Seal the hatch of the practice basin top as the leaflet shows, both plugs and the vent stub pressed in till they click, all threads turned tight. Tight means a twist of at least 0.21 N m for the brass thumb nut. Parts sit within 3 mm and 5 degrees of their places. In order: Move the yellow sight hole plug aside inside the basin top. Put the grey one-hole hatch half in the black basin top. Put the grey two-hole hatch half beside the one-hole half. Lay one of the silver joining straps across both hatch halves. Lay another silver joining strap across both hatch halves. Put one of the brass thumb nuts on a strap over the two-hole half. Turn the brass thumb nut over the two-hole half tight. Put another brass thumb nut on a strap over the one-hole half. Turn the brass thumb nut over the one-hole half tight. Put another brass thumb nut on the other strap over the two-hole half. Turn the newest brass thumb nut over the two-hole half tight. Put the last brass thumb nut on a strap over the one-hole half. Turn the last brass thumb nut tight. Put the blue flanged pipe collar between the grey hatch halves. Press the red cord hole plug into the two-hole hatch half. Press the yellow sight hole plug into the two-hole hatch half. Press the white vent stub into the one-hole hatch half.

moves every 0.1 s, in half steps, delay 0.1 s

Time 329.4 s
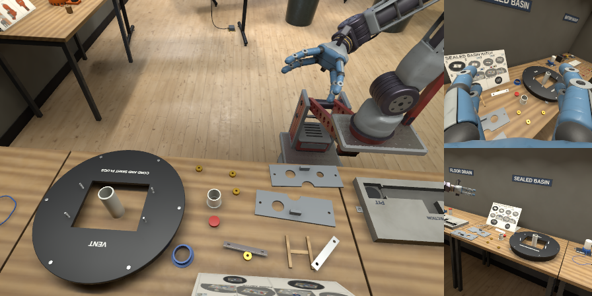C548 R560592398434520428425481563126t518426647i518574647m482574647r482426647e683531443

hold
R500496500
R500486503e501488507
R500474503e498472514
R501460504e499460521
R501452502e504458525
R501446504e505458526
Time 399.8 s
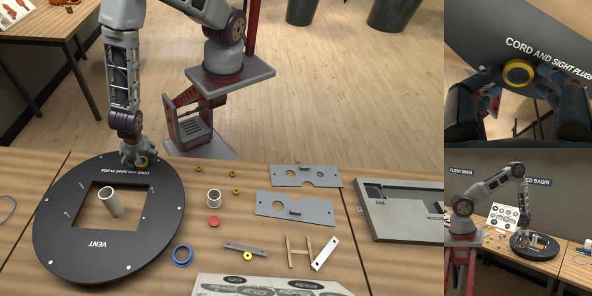C548 R427686402493598520407500464059t519462647i518538647m482537646r482463646e452535417

R501480502495500497500
R502468503485500491500
R506464501476500488500
R520462497471496495500
R541468491470492503500t500502500i500498500m500498500r500502500
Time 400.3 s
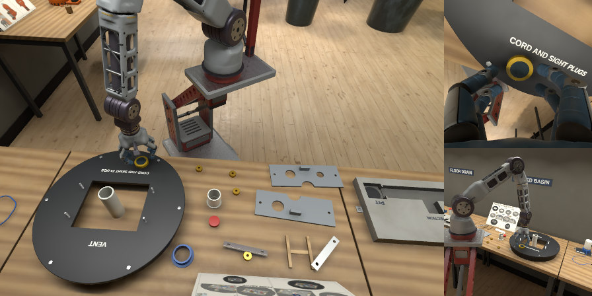C548 R428678402497600504407499463059t519463647i518538647m482537646r482463646e452527425

R570476483467484513500t500505500i500495500m500495500r500505500
R591482477464480518500t500508500i500491500m500492500r500508500
R612490471462476520500t500510500i500489500m500489500r500511500
R621496469462474520500t500511500i500488500m500488500r500512500
R624502467470470513500t500502500i500497499m500498500r500502500
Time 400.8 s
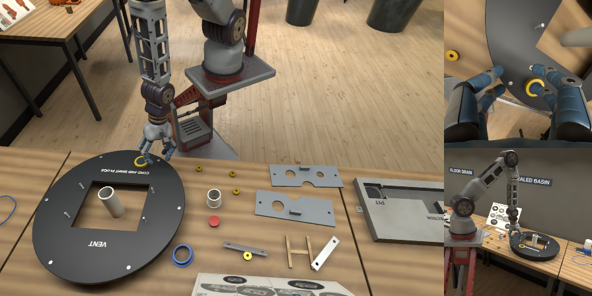C548 R451674394484595473417472451037t519474647i518527647m482526646r482474646e467520422

R621506466481468508500t500507498i500489497m500490498r500510498
R619510463488468501500t500502500i500498500m500499500r500501500
R620512462494468499500t500504500i500496500m500496500r500504500
R619512463493470498500t500500501i500500501
R620512465489470499500t500507498i500489497m500489497r500511497
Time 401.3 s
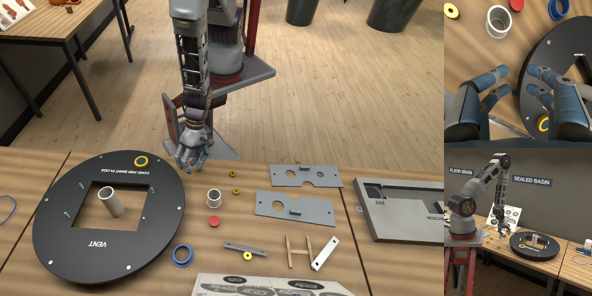C548 R482676384490591459434463434026t519478646i518521646m482521646r482479646e488524410

R618512466482470499500t500501500i500500501m500500501r500500501
R620512465476470498500t500503499i500496499m500496499r500504499
R618512466469470496500t500498502i500504502m500504502r500496502
R618512466465472494500t500499501
R617512465472474494500i500503501
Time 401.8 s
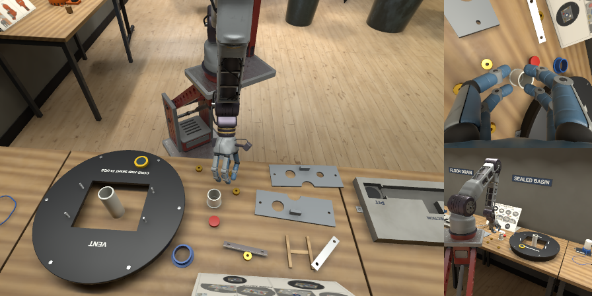C548 R513679374504579439452448429022t519480647i518518646m482519646r482481646e511535400

R619512463481474495500
R617510462491476495500
R619510463498478497500
R619510463500478497500
R619510463500480497500
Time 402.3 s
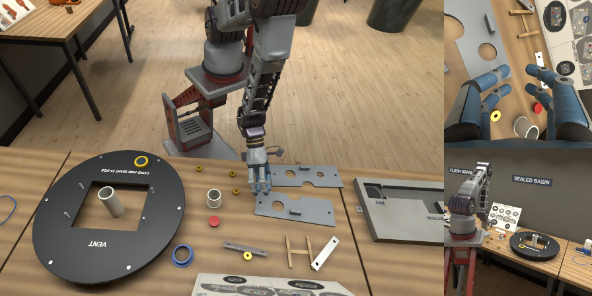C548 R543682364519574435465444425024t519480647i518520647m482520647r482480647e533540401

R611508464500482497500
R604506467500484497500
R585504472500486497500
R565504480502490499500
R537502489
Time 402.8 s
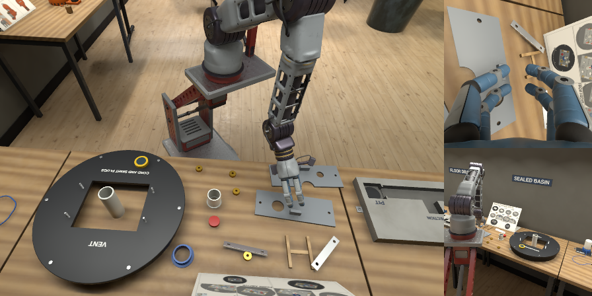C548 R567683356529574439474445421024t519480647i518520647m482520647r482480647e545542404

hold
hold
hold
R499504498511500504500
R500510497520500510500
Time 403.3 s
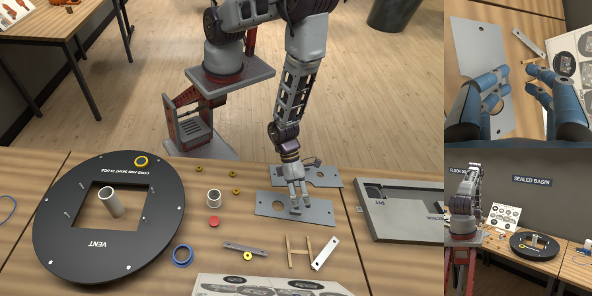C548 R569684355528576441475447419024t519480647i518520647m482520647r482480647e546542405

R501516494532500515500
R502520496540498519500
R500518497539498520500
R500516497535500519500
R499516496532502518500
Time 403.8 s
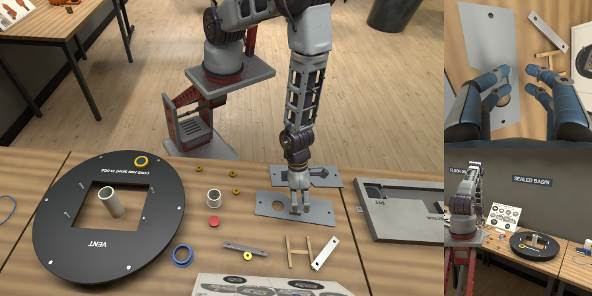C548 R569689355517593467481470406024t519480647i518520647m482520647r482480647e545541405

R501518494535500519500
R503524498540500519500
R504528499536500517500
R500530497529500515500
R499530498517500509500
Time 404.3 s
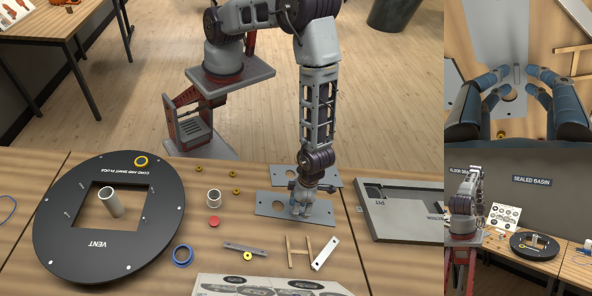C548 R569695355502600497483497401024t519480647i518520647m482520647r482480647e547550401

R499530498
R500524500
R500516500
R500510500
hold
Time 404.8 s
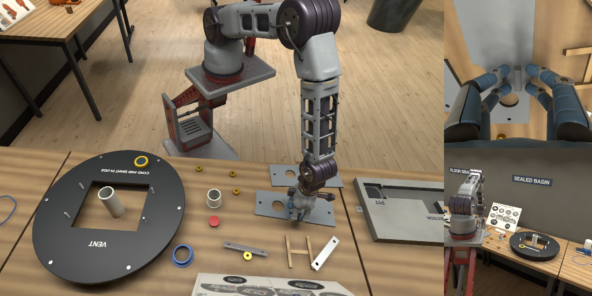C548 R569700355501600500483500401024t519480647i518520647m482520647r482480647e548555399

hold
hold
Rt500503500i500497500m500497500r500503500
Rt500505500i500495500m500494500r500506500
Rt500505500i500495500
Rt500505500i500495500m500494500r500506500
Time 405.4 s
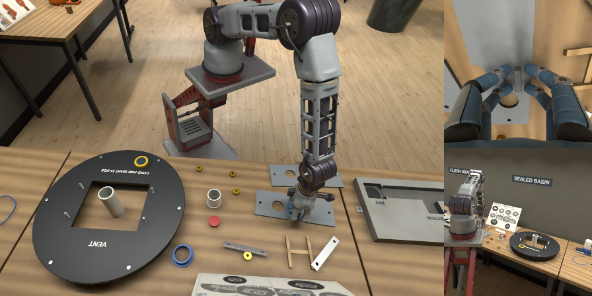C548 R569700355501600500483500401016t519484647i518516647m482515647r482485647e548555399

Rt500505500i500495500m500494500r500506500
Rt500505500i500495500m500494500r500506500
Rt499500500i500494500m500499500r500501500
Rt500505498i500493498m500492497r500508497
Rt500518491i500476487m500474486r500526486
Rt500530482i500462473m500460472r500541471
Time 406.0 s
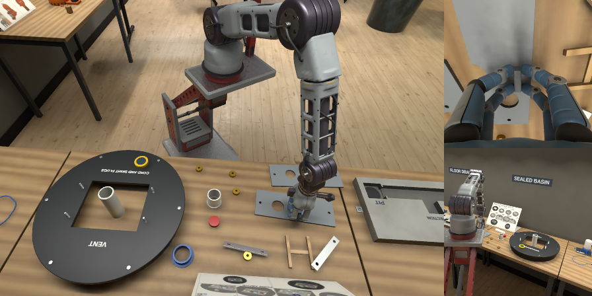C548 R569700355501600500483500401007t519488647i518511647m482511647r482488647e548555399

Rt500533478i500457466m500455465r500546464
Rt500532479i500457467m500456466r500545466
Ri500458468m500456467r500544467
Rt500531480
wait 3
R502496499
hold
hold
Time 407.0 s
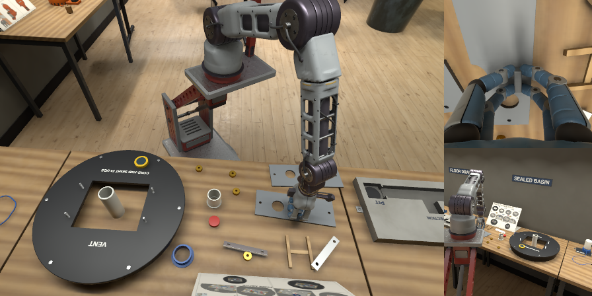C548 R569700355501600500483500401005t519490646i518511646m482510646r482489646e548555399

hold
R500488500
R498476501501498502500
R490462500500496500500
R478450497502496499500
R453442491502496499500
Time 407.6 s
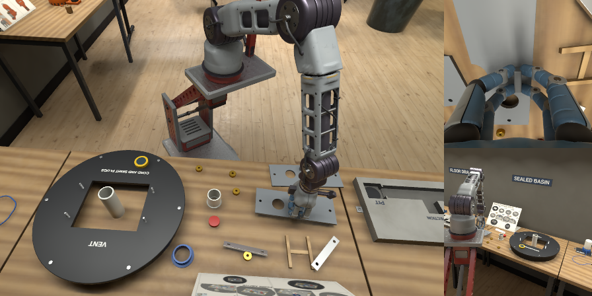C548 R567694355501600500485500401005t519490646i518511646m482510646r482489646e546550400

R432446487
R406456484501500502500
R391464481
R380468477500504500500
R379470478
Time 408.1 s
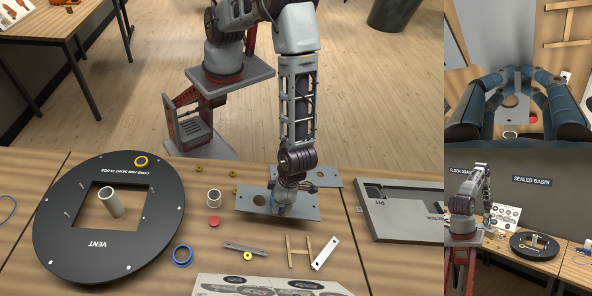C548 R543683351501600500485500401005t519490646i518510646m482510646r482489646e529539400

R379470478501504502500
R377472479501504502500
R379472478500506500500
R379470478500506500500
R379470478501504502500
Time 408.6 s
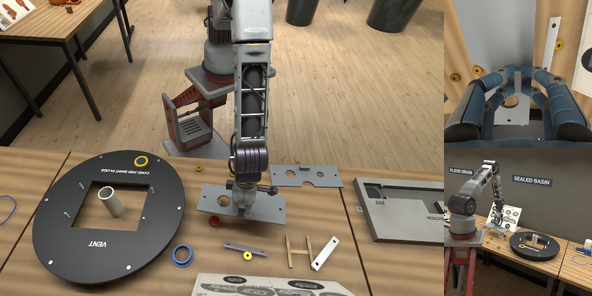C548 R512676346501600500481500402005t519490646i518510646m482510646r482489646e509534400

R379470478501504502500
R379472478
R379470478500504500500
R379470478
R379470478
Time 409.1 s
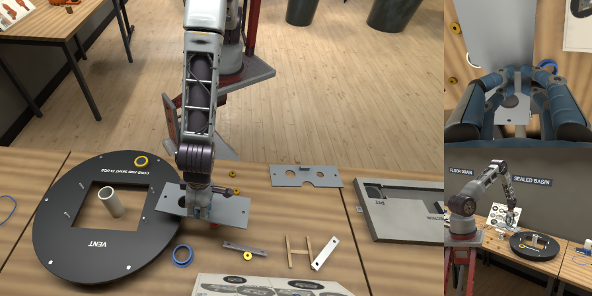C548 R481669341501600500478500402005t519490646i518510646m482510646r482489646e490533402

R379472478
R379472478
R379470478
R379470478
R379470478
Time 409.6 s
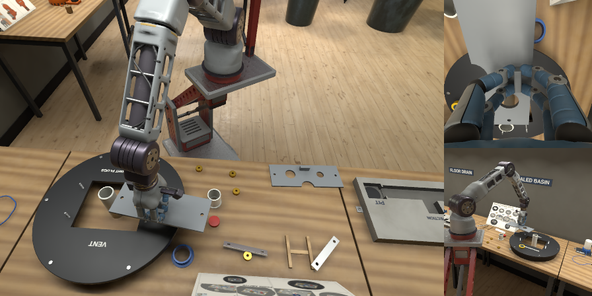C548 R449661336501600500478500402005t519490646i518510646m482510646r482489646e474537404

R379472478501498502500
R379470478
R380474480500496500500
R391488481500494500500
R408510483500490500500
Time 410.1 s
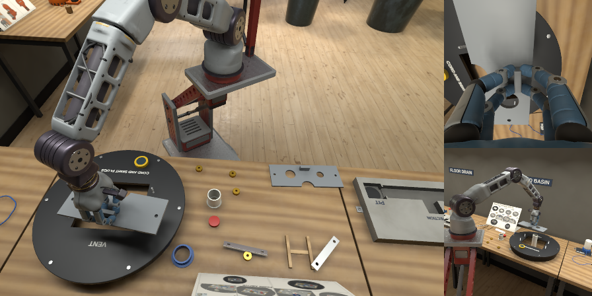C548 R419656331501600500481500402005t519490646i518510646m482510646r482489646e459547404

R437540488500488500500
R459562496498486501500
R481572505498488501500
R493566513501490502500i500457467
R500548523501494502500
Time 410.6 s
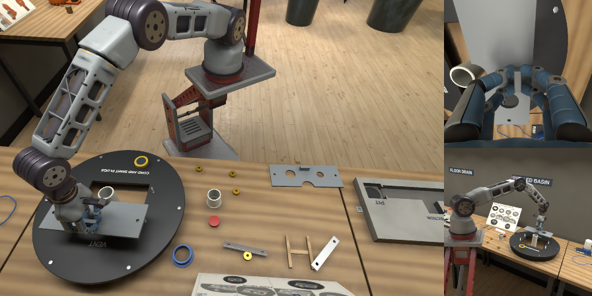C548 R409670331501600500491500400005t519490646i518510646m482510646r482489646e452560402

R503528526500496500500
R501512524
R502506519
R501502512
hold
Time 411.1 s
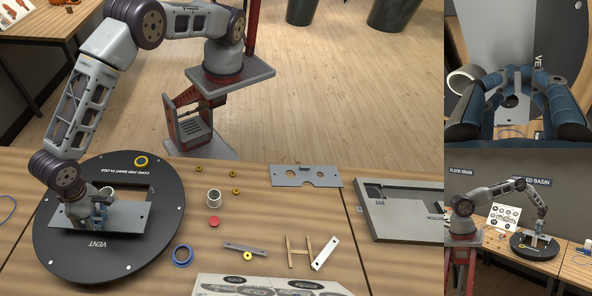C548 R409675337501600500493500400005t519490646i518510646m482510646r482489646e451558403

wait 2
R501500502
R501504502503500500500
R500508503
R500510503504498499500
R499512506
